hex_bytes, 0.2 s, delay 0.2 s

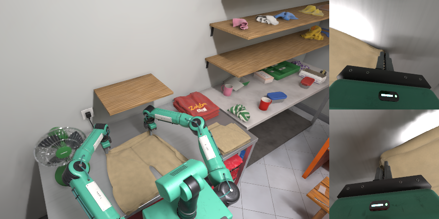R -98 1096 1123, 1 100 -1, 53 -1 -85, 3. L -390 1091 940, 0 100 0, -53 0 85, 3. Base. Camera 1974, 0 61 79, 100 -1 0

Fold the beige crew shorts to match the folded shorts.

800800800800800800FFF7EF84B80C800800800FE3800800800
